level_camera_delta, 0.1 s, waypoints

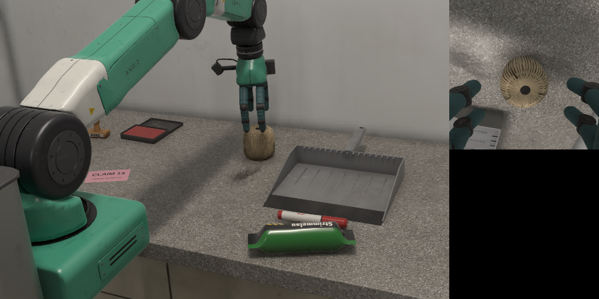R 38 531 1397, 4 100 7, 12 -7 99, 94, tips 18 -55 147, 18 55 147, -18 55 147, -18 -55 147. Camera 637, -3 40 92, 100 7 0

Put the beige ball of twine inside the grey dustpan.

R502543503500498500501t500500500i500500500m500500500r500500500
